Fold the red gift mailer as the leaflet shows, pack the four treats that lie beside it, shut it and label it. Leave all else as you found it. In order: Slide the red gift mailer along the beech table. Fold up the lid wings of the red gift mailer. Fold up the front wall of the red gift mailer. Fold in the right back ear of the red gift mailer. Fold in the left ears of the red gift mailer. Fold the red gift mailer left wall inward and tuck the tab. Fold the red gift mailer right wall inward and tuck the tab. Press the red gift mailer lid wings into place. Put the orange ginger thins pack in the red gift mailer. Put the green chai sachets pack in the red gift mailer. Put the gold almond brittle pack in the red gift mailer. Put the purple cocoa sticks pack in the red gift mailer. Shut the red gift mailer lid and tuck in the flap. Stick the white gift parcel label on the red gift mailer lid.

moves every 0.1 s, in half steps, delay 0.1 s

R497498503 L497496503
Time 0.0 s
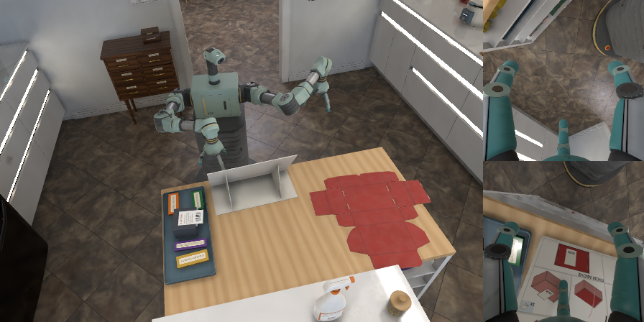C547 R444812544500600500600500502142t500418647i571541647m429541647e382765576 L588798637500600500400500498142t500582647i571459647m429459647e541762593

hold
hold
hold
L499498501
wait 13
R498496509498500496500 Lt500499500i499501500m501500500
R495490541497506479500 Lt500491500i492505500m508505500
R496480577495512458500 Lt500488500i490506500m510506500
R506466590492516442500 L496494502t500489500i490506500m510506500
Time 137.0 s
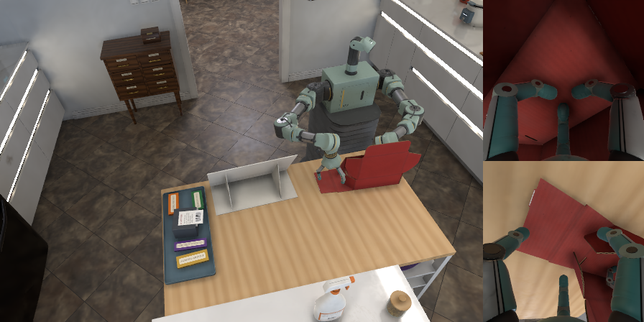C547 R592832529517599502598483512115t500434647i557533647m443533647e534789577 L648846535501600499599499486025t500522627i518491627m484490627e698788585

R589500511
R583500509
R579500511
R577500509
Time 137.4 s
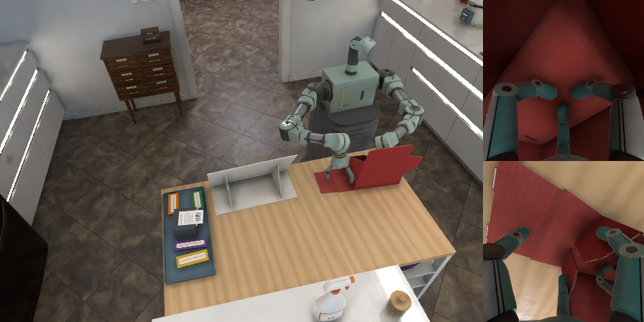C547 R604833531517598501598483511113t500434647i557531647m444530647e541790572 L648846535501600499599499486025t500522627i518491627m484490627e698788585

R579500511i500504499m498506499
R567500509i501505499m498510499
R543498506m495509498
Ri503503499m495509498
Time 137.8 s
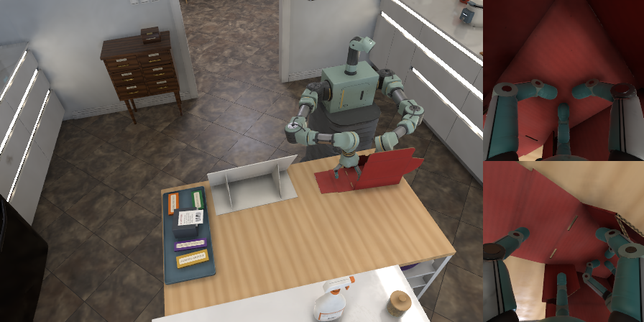C547 R616833533518598502598482511112t500434647i555532647m446529647e549791569 L648846535501600499599499486025t500522627i518491627m483490627e698788585

hold
R501498499
Rm496503499
R501498499t500506500i498497500m501498500
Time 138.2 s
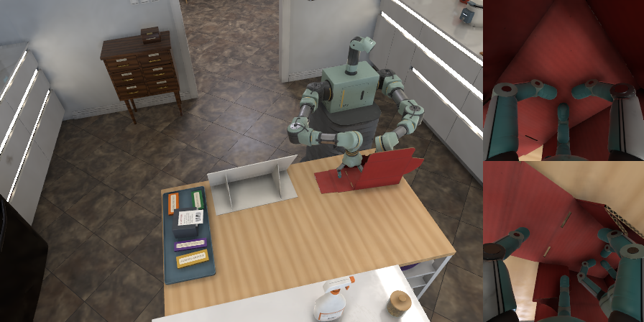C547 R618833533517598502598483512117t500434647i556534646m443536646e550791568 L648846535501600499599499486025t500522627i518491627m483490627e698788585

R490498499t500513500i490493500m509492500
R477498499i490492500
R466498496i490493500m509492500
R463498497503502500500t500503500i490493500m509492500
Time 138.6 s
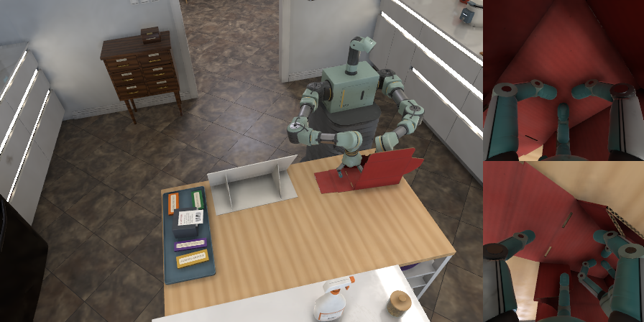C547 R617833533517599501598483512097t500445647i549529646m451530647e549791568 L648846535500600499599499486025t500522627i518491627m483490627e698788585

R463498497t500502500i490494497m510493498
R463500497t500504500i490494493m510494494
R461500495500502500500t500507500i489493488m510494490
R460498497t500511495i496497494m505497494
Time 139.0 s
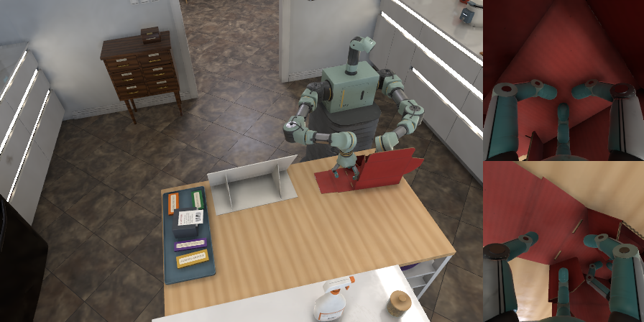C547 R610833532517598502598482511074t500448647i536521644m463521645e544791570 L648846535501600499599499486025t500522627i518491627m483490627e698788585

R457498497500500497500t500512492i496498494m504498494
R456496496t500512489m503498495
R454496494501500496500t500506494
R454496494501500496500t500503496
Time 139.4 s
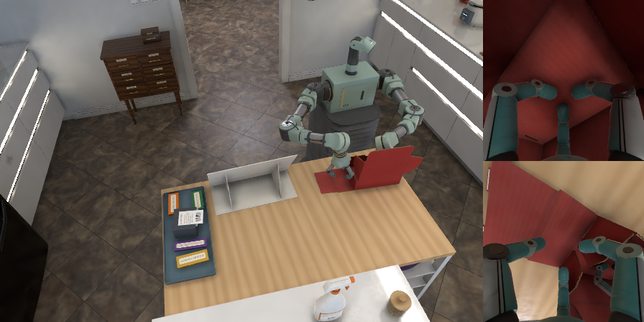C547 R603833532519598502598481511054t500463639i529517635m470517636e539791573 L648846535500600499599499486025t500522627i518491627m483490627e698788585

R447496493501500496500t500501498
R440498492500500494500t500501501i498498499m502499499
R432498493501500493500t500503502i494496498m506497498
R429500493501500493500t500501499i501500500m499500500
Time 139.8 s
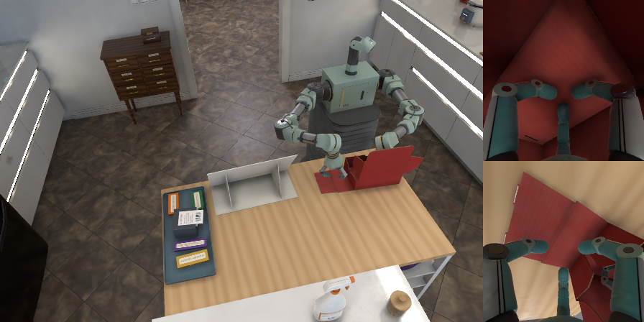C547 R594832530521598502597479511050t500466635i528516634m472516633e533791577 L648846535500600499599499486025t500522627i518491627m483490627e698788585

R437506493i502501501m498501501
R450512493500500497500
R464518495
R476522497
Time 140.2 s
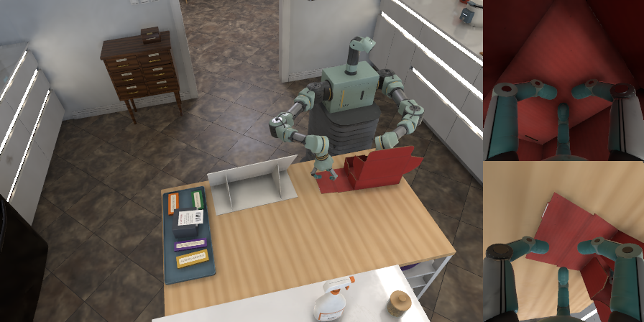C547 R584833529525597503596475511048t500467634i528516634m472516633e527791582 L648846535501600499599499486025t500522627i518491627m483490627e698788585

R480524498
R483526498
R486524498500500503500
R486524498
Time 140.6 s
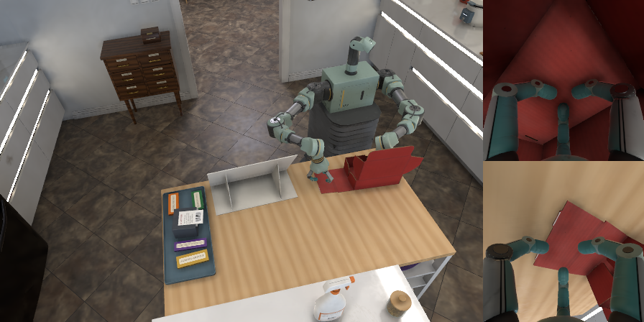C547 R579837529525597503596475511049t500467634i528516634m472516634e525793583 L648846535501600499599499486025t500522627i518491627m483490627e698788585

R490516499
hold
R500502500
hold
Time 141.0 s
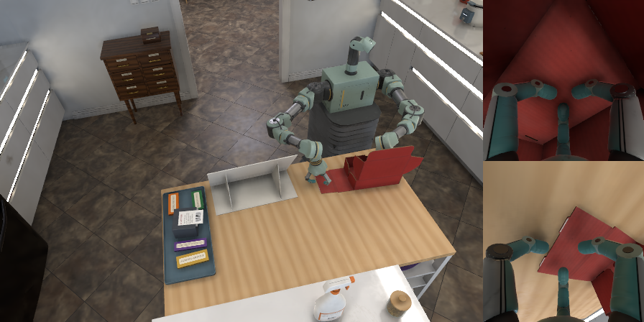C547 R577840529524597503596476511049t500467634i528516634m472516634e524794584 L648846535501600499599499486025t500522627i518491627m483490627e698788585

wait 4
R501500499
hold
hold
R501498499
R501498499
hold
hold
R506510500
R511518499
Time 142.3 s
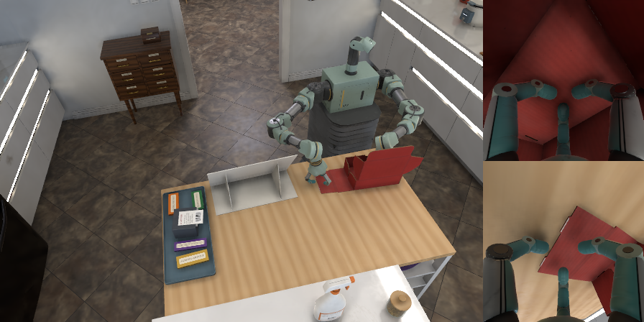C547 R577840528524597503596476511049t500467634i528516634m472516634e524794584 L648846535501600499599499486025t500522627i518491627m483490627e698788585

R518518500500498500500
R524510503
R526502504
R524500503
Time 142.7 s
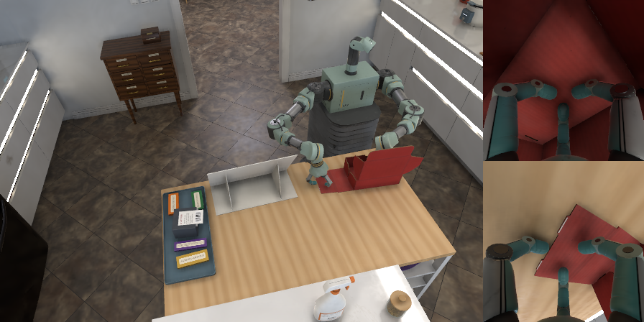C547 R580843528524597503596476511049t500467634i528516634m472516634e525796583 L648846535501600499599499486025t500522627i518491627m483490627e698788585

R517500502
R514498502
R510494501t500504499
R509488502t500505499
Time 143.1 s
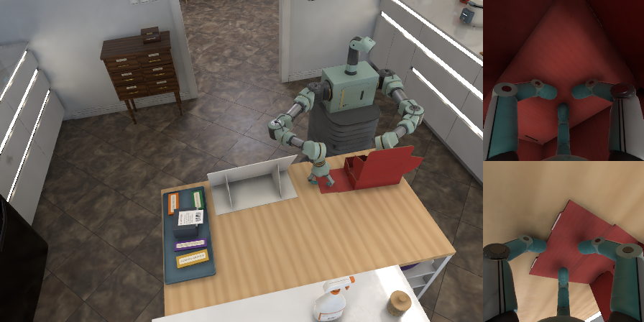C547 R582843529523597502597477511052t500463634i528516634m472516634e526796582 L648846535501600498599499486025t500522627i518491627m483490627e698788585

R509480502t500507499
R509474502t500508498
R511468502501500496500t500509497
R516462503t500510496
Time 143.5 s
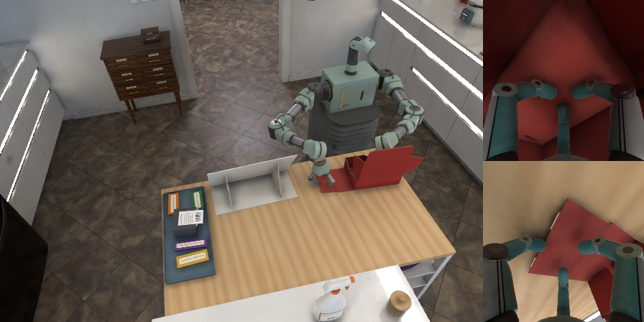C547 R582840529523597502597476511052t500462636i528516634m472516634e527795582 L648846535501600499599499486025t500522627i518491627m483490627e698788585

R521456503501500493500t500510496
R530454505501498493500t500511496
R539456505501498490500t500511496
R546458506502498489500t500511496
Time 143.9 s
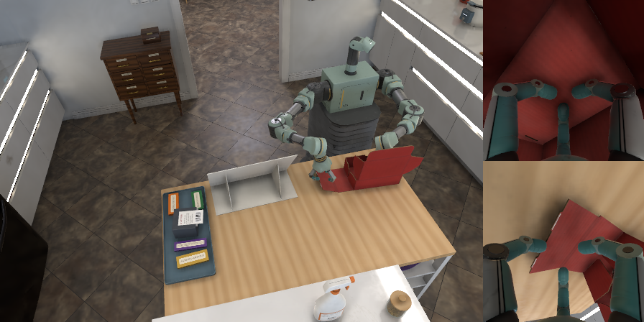C547 R583834529526597502596474511051t500464635i528516634m472516634e527792582 L648846535501600499599499487025t500522627i518491627m483490627e699788585

R553464507503498487500t500511496
R557472508503498487500t500510498
R560482508503500487500t500505501
R557488508502500489500t500501503
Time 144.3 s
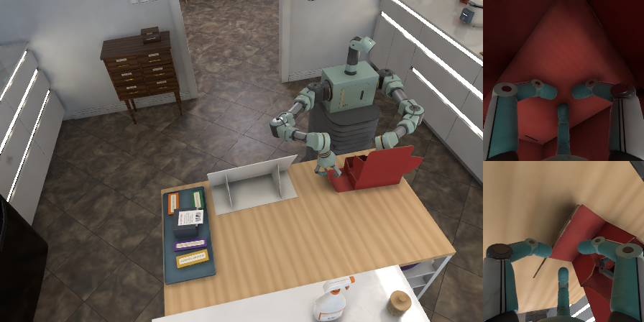C547 R590826530531595503594469511044t500474629i528516634m472516634e530790580 L648846535501600498599499486025t500522627i518491627m483490627e698788585

R557494508502500491500t500497504
R553498507501500493500t500495504
R539500505t500493504
Rt500492504
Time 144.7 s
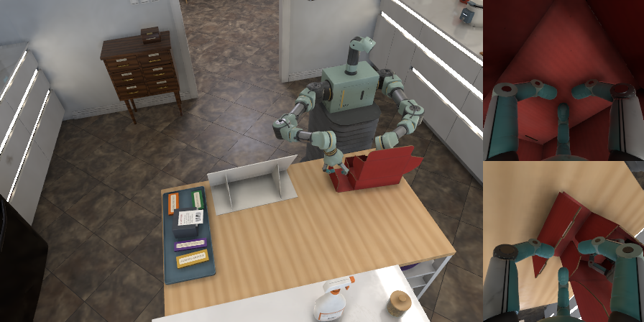C547 R599824531536593504593464511043t500476631i528516634m472516634e533791577 L648846535500600499599499486025t500522627i518491627m483490627e698788585

Rt500492504
Rt500492504
Rt500491504
Rt500491504
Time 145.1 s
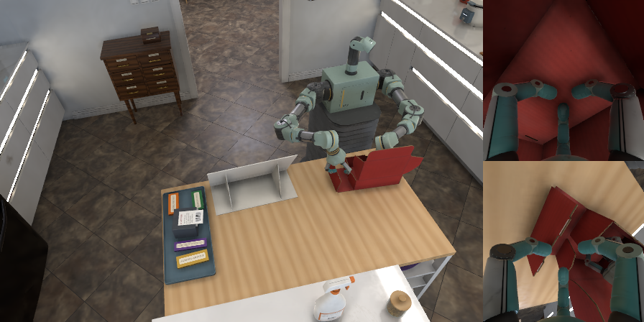C547 R602824531537593504592463511046t500472632i528516634m472516634e534791576 L648846535500600499599499486025t500522627i518491627m483490627e698788585

R501506501t500491504
Rt500491505
Rt500491505
hold
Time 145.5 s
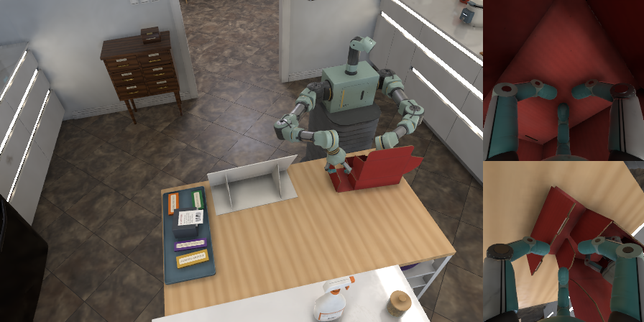C547 R602824531537593504592463511048t500469632i528516634m472516634e534791576 L648846535500600499599499486025t500522627i518491627m483490627e698788585

Rt500491505
R487504499501500501500t500486509i506504507m494504508
R456492496500502506500t500476514i508505511m492505511
R422484492497502513500t500476514i508505510m492505510
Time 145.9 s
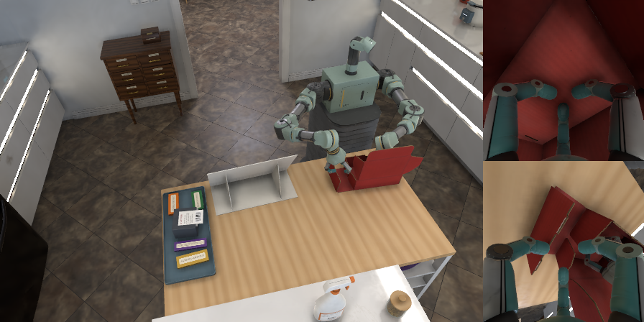C547 R602823531536593504592463511051t500468633i530517636m470517635e534791576 L648846535500600499599499486025t500522627i518491627m483490627e698788585

R396490491491504519500t500478510i506504506m494504506
R389502490487504521500
R385500489482504524500t500503500
R390508491481504528500t500509500
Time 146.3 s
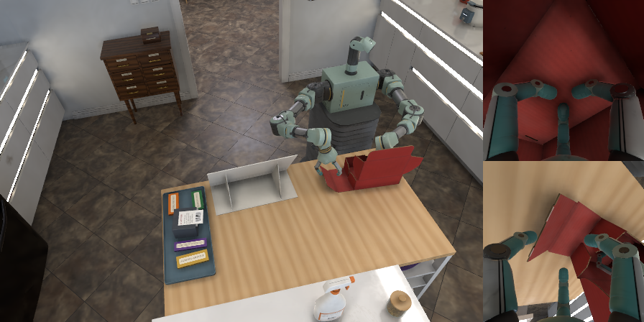C547 R587821529528596499595472511081t500445647i539523646m461523646e528786581 L648846535501600499599499486025t500522627i518491627m483490627e698788585

R400526492485502535500
R420544494494502534500
R450560493503500530500
R478566494511500521500
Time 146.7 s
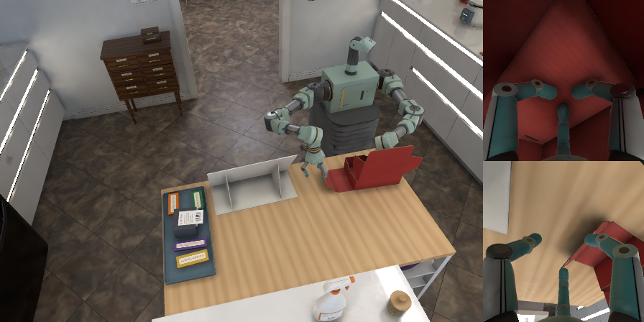C547 R569825528511599490599490512076t500453647i540523646m460523646e522785587 L648846535501600498599499486025t500522627i518491627m483490627e698788585

R500570497515500513500
R507562498516500509500
R508542499
hold
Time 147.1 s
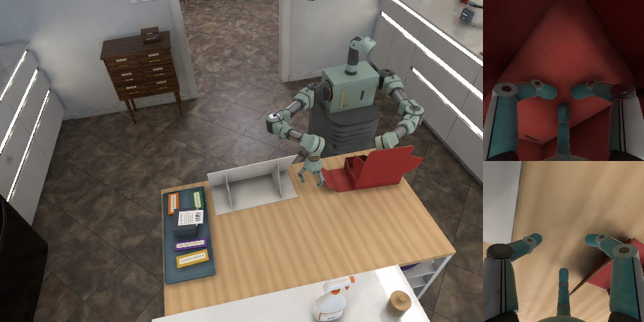C547 R566836527501600497599499511076t500454647i540523646m460523646e524788584 L648846535500600499599499486025t500522627i518491627m483490627e698788585

hold
hold
R529500504501500499500t500498499i503501500m498501500
R557502508501500496500t500489499i510505500m490505500
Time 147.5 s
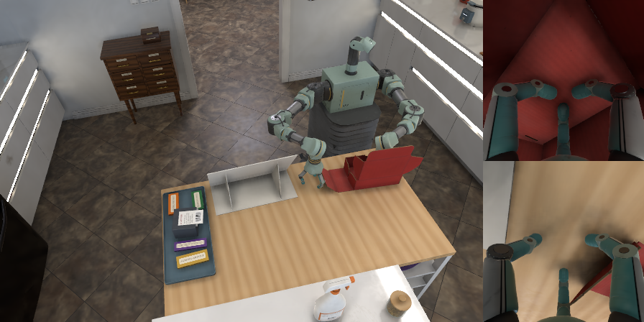C547 R567839527500600500599500511076t500454647i540523646m460523646e525788583 L648846535501600499599499486025t500522627i518491627m483490627e698788585

R580502509501500493500t500481500i517509501m483509501
R581500510501500490500t500479500i519511500m479512500
R566496510502500486500m482511499
R546492511502500480500t500493500i508505499m492505499
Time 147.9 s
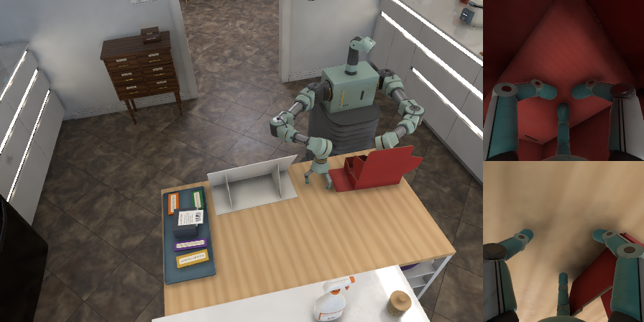C547 R577839529504600500599496511110t500436647i555531647m445531647e529790580 L648846535500600499599499486025t500522627i518491627m483490627e698788585

R531484514504502471500i505503499m499501499
R521478516505500464500m502500500
R520470523505500461500i503505499
R520466528503498463500i504508499m502504500
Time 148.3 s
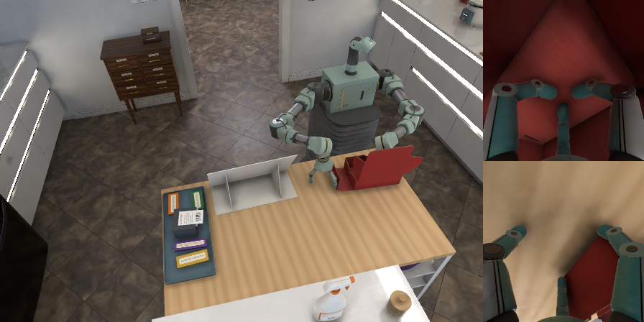C547 R583837530517598502598483510123t500429647i560530647m437532647e528792581 L648846535501600499599499487025t500522627i518491627m483490627e698788585

R525462538504498471500i506509499
R530462542502500483500i506510498
R533464545497504492500i501504499m503506500
R537468543488506495500i498499500m503506500
